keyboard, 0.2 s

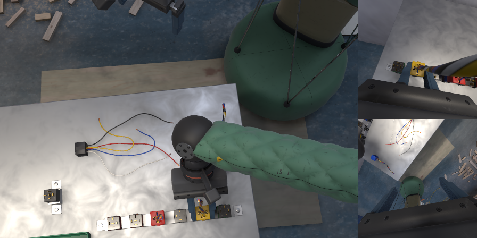R -58 651 396, 0 100 0, -85 0 53, 110. L 47 893 42, 10 77 -63, -99 4 -11, 29. Camera 961, -1 96 28, 100 1 0

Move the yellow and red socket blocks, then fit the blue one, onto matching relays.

R> s1 L> d2 f1 i2 j6 x29
